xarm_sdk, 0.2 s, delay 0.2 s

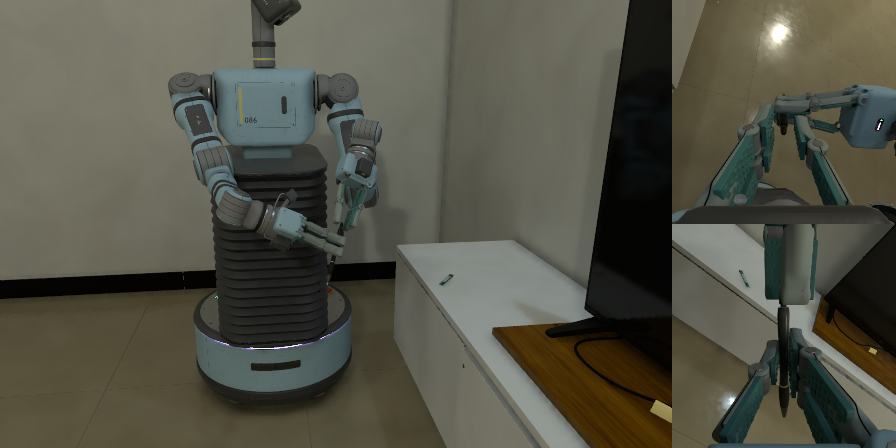R 487 137 598, -6 90 -43, 80 30 52, 9. L 452 163 650, 59 -31 -75, 12 -88 46, 22. Camera 1545 0 963, -95 12 -28, 13 99 0
right.set_servo_cartesian([486.7, 136.6, 598.3, 129.6, -47.9, 152.5])
right.set_gripper_position(60)
left.set_servo_cartesian([451.6, 162.8, 650.4, 148.1, -28.4, 24.5])
left.set_gripper_position(153)

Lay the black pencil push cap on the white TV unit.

right.set_servo_cartesian([486.7, 136.6, 598.4, 129.6, -47.9, 152.5])
right.set_gripper_position(0)
left.set_servo_cartesian([451.1, 162.9, 650.5, 148.1, -28.5, 24.6])
left.set_gripper_position(0)
